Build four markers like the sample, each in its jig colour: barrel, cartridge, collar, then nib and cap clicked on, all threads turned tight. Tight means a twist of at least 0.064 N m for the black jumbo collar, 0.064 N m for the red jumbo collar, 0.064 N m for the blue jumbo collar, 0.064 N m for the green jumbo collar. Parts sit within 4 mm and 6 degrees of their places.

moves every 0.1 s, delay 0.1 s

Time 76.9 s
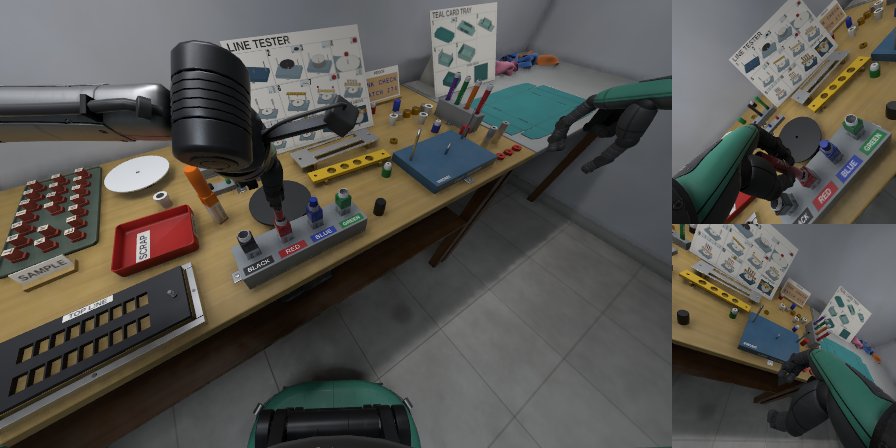C551 R606555338500600500477500597047t515516625i524577625m506578625r491541566l479539560e632529236 L478567319501600502529502404007t516465624i524445625m507442625r490457556l478458551e400519279

L500503500
L500504500
L500504499
L500504499
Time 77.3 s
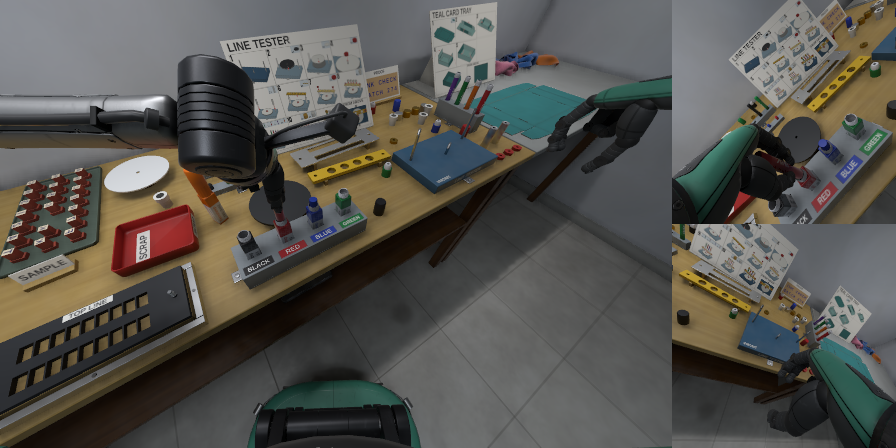C551 R606555338500600500477500597047t515516625i524577625m506578625r491541566l479539560e632529236 L479569319501600503529503404007t515465624i524445625m507442625r490457556l478458551e400519279

hold
L500504500
hold
hold
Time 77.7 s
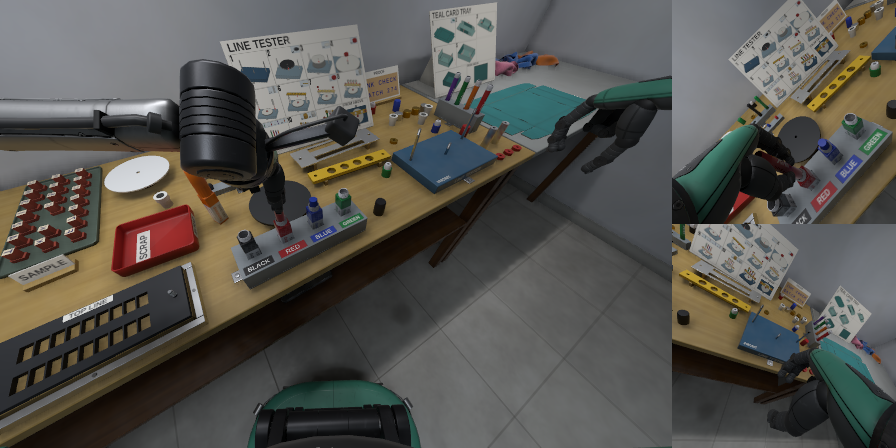C551 R606555338500600500477500597047t515516625i524577625m506578625r491541566l479539560e632529236 L479569319501600503529503404007t515465624i524445625m507442625r490457556l478458551e400520280

hold
Lt500494498i499503499m500504498
Lt500499500i500501500m500501500
Lt500501500i500499500m500499500
Lt500501500i500498500m500498500
Lt500502500i500497500m500497500
Lt500502500i500497500m500497500
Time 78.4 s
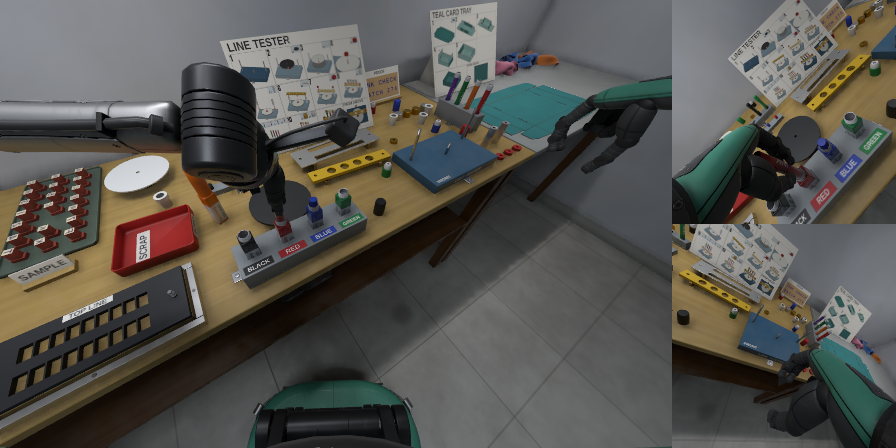C551 R606555338500600500477500597047t515516625i524577625m506578625r491541566l479539560e632529236 L479570319501600503529503404010t515467624i524444625m507440625r490457556l478458551e400520280

Lt500507500i500490500m500492500r500502503l501502502
Lt500506500m500494500r500503504l500501503
Lt500504500r500502506l501502506
Ll500500504
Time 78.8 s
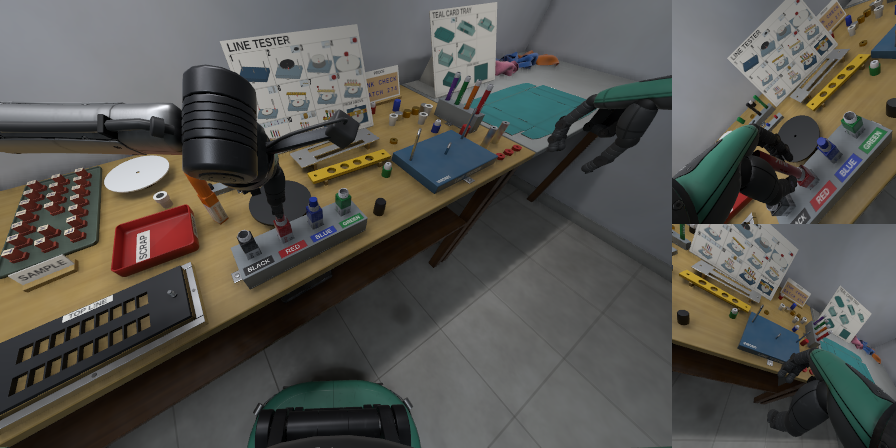C551 R606555338500600500477500597047t515516625i524577625m506578625r491541566l479539560e632529236 L479570319501600503529502404023t515472624i524435625m507434625r490459558l478459553e400520280

L500496500r500500503l500501502
L500489500r500500502l500500502
L499479499499500500500r500500502
L499471499r500500502
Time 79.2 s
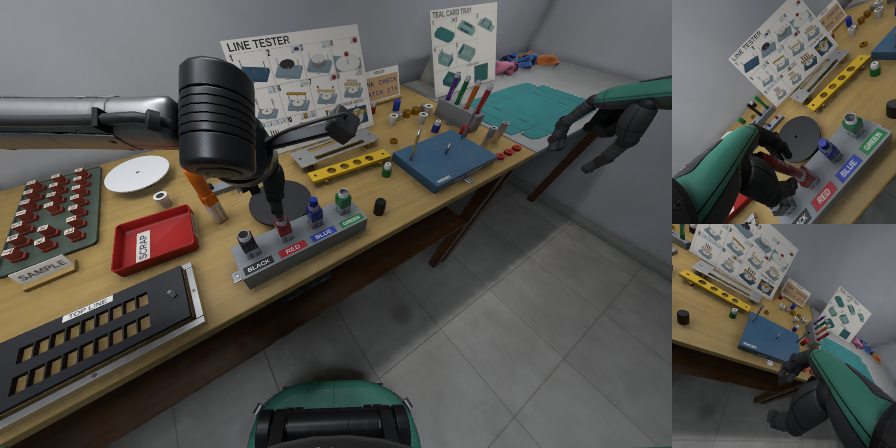C551 R606555338500600500477500597047t515516625i524577625m506578625r491541566l479539560e632529236 L479568319501600503529503404026t515474624i524433625m507433625r490460563l478460557e400519279

L500465499499500500500r500500502l500500502
L500463499498500501500e503482498
L499468502
L497478507l501501501
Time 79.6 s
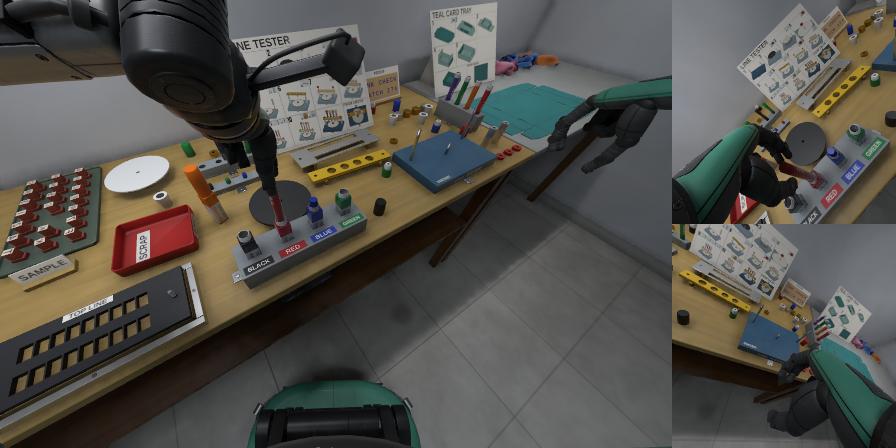C551 R606555338500600500477500597047t515516625i524577625m506578625r491541566l479539560e632529236 L478556319501600501529501404026t515474624i524433625m507433625r490460565l478460559e401514278

L496489511
L496497512
L497502509
L498502505500500500500
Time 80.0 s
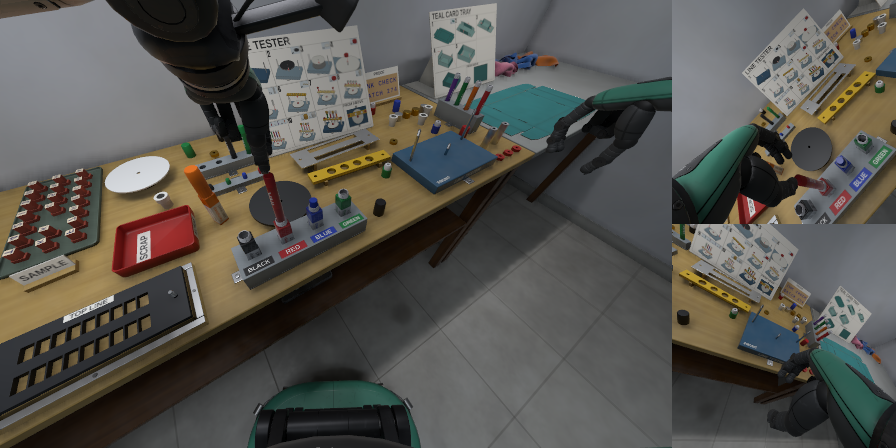C551 R606555338500600500477500597047t515516625i524577625m506578625r491541566l479539560e632529236 L477548322500600500529500404026t515474624i524433625m507433625r490460566l479461560e401512278

L500500502
hold
L500500500
hold
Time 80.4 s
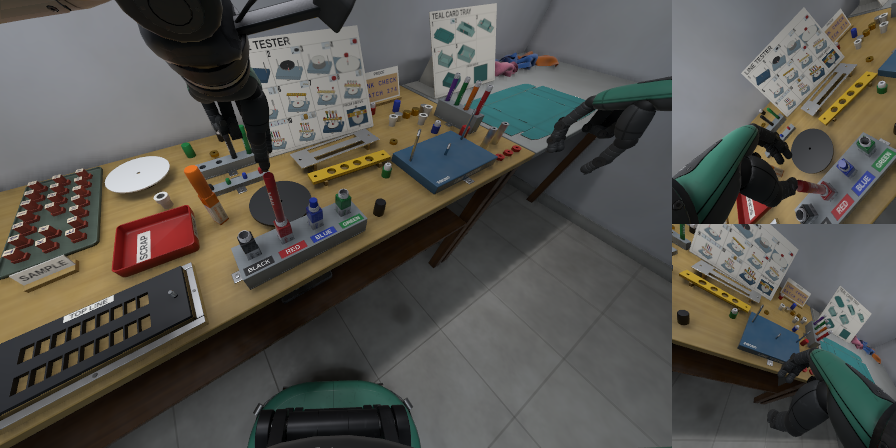C551 R606555338500600500477500597047t515516625i524577625m506578625r491541566l479539560e632529236 L476549325500600500529500404026t515474624i524433625m507433625r490460566l479461560e401512278

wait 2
L501501499
L502502499
L501504499
L500506500
L500507500
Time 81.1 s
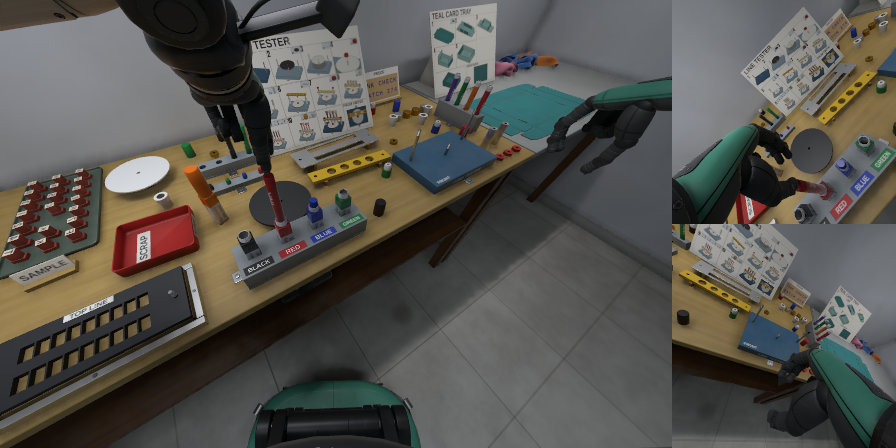C551 R606555338500600500477500597047t515516625i524577625m506578625r491541566l479539560e632529236 L477550324500600500529500404026t515474624i524433625m507433625r490460566l479461560e401513279

L500507501
L499510501
L498512502
L498514501t499503500
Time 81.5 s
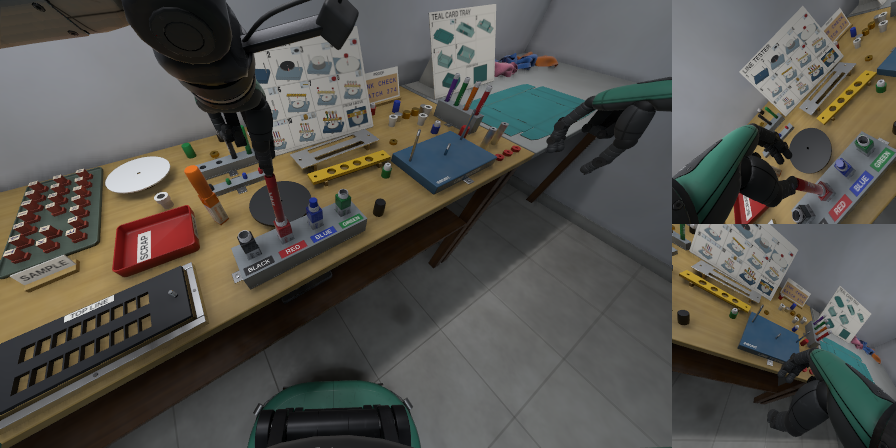C551 R606555338500600500477500597047t515516625i524577625m506578625r491541566l479539560e632529236 L477552325500600500529500404024t516472624i524433625m507433625r490460566l479461560e401514279

L499514500t498504501
L499513500t498505501
L499513500t498506502
L499513500
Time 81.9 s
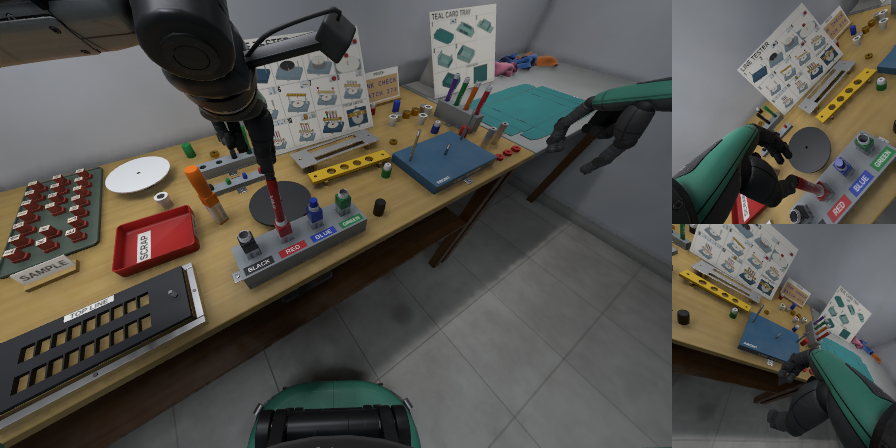C551 R606555338500600500477500597047t515516625i524577625m506578625r491541566l479539560e632529236 L477554325500600500529500404023t516471623i524433625m507433625r490460566l479461560e401515279

L499513500t497507502
L498515500
L498516500
L499519500
